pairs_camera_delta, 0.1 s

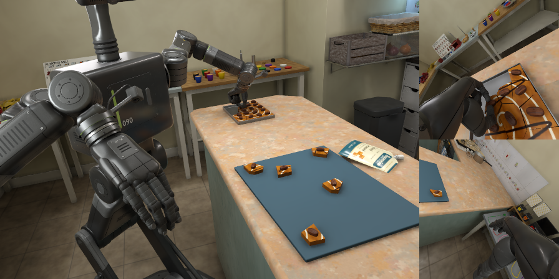R -104 118 548, 10 90 42, 79 18 -59, 96, tips 15 -12 123, 21 106 124, 4 106 125, -13 107 122, -28 104 102. L 152 -153 1554, 10 90 42, 47 33 -82, 3, tips 18 -33 107, 19 -57 109, 6 -45 63, -10 -43 56, -22 -42 51. Base. Camera 1458, -10 -90 -42

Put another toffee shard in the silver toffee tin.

R: position x=+0 y=+0 z=+0 | L: position x=+2 y=+2 z=+1 rotation rx=+0.0 ry=+0.1 rz=+0.0 grip=-3 thumb thumb_x=+1 thumb_y=-7 thumb_z=-3 index index_x=+1 index_y=+9 index_z=-5 ring ring_x=+0 ring_y=+0 ring_z=+0 little little_x=+1 little_y=+1 little_z=+1 | base forward=+0 left=+0 turn_left=+0.0
